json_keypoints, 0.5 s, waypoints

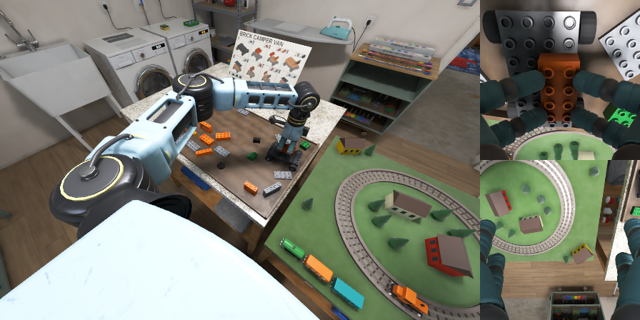R 545 -166 1301, 0 0 -100, 0 100 0, 112, tips 19 -66 131, 19 66 131, -19 66 131, -19 -66 131. L 550 178 930, 0 0 -100, 98 20 0, 20, tips 19 17 108, 19 -19 108, -19 -19 108, -19 17 108. Base. Head 40 53. Camera 110 48 1408, 46 39 -80, 64 -76 0
{"right": {"points": [544.9, -166.1, 1420.8, 544.8, -232.0, 1300.8, 544.9, -100.3, 1300.7], "thumb": [18.6, -65.9, 131.1], "index": [18.6, 65.7, 131.2], "middle": [-18.6, 65.7, 131.2], "ring": [-18.6, -65.7, 131.2]}, "left": {"points": [550.3, 178.2, 1049.9, 569.5, 182.0, 929.8, 530.2, 174.0, 930.0], "thumb": [18.6, 17.2, 107.8], "index": [18.6, -19.1, 107.9], "middle": [-18.6, -19.0, 107.9], "ring": [-18.6, 17.4, 107.8]}, "base": [0.0, 0.0, 0.000], "head": [0.700, 0.919]}

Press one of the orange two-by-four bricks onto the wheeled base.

{"right": {"points": [546.0, -165.7, 1420.4, 545.9, -231.6, 1300.4, 546.0, -99.9, 1300.3]}, "left": {"points": [550.1, 181.3, 1066.3, 572.5, 185.6, 946.1, 526.3, 176.6, 946.4], "thumb": [18.6, 22.3, 108.1], "index": [18.6, -23.2, 108.0], "middle": [-18.6, -23.0, 108.1], "ring": [-18.6, 22.4, 108.0]}, "base": [0.1, 0.0, 0.000]}
